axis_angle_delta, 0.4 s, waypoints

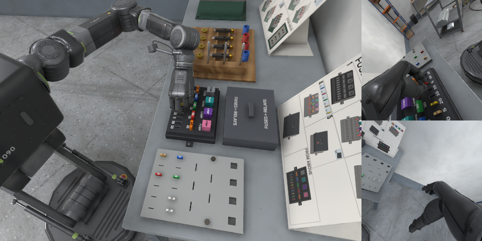R 395 -183 322, 0 0 -100, 100 0 0, 96, tips 15 -12 123, 21 106 124, 4 106 125, -13 107 122, -28 104 102. L 413 333 67, 3 -6 -100, -27 96 -7, 1, tips 15 -38 124, 23 -55 125, 7 -53 125, -10 -42 57, -22 -41 51. Base. Camera 663 -86 655, -30 51 -81, 90 43 -6

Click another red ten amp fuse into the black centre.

right position: 0.0 0.0 0.0
left position: -0.5 3.0 -1.2; rotation: 0.22 0.36 -0.91 1.0; gripper: 0.0; thumb: 0.1 -0.9 -0.3; index: -0.1 0.5 -0.2; middle: -0.1 0.6 -0.3; ring: 0.0 0.0 0.0; little: 0.0 0.0 0.0
base: 0.0 0.0 0.0
